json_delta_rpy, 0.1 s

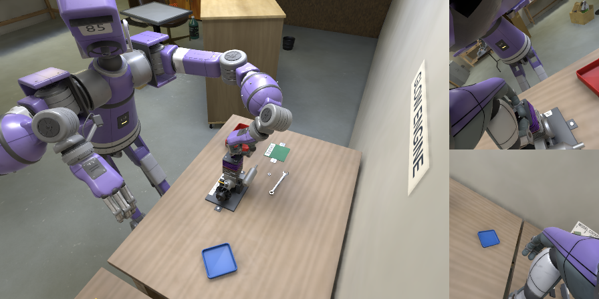R 428 -272 262, 0 0 -100, 100 -1 0, 69, tips 15 5 125, 21 89 125, 4 89 126, -12 89 122. L 506 126 158, 0 0 -100, 96 29 0, 0, tips 18 -36 106, 19 -56 109, 6 -44 63, -10 -43 56. Base. Camera 876 -426 796, -46 58 -68, 79 61 -1

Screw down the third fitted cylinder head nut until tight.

{"left": {"position": {"x": 0.3, "y": 0.4, "z": 0.8}, "rotation": {"roll": 0.0, "pitch": -0.1, "yaw": 7.2}, "grip": 0.03, "thumb": {"thumb_x": 0.0, "thumb_y": 1.0, "thumb_z": 0.1}}}
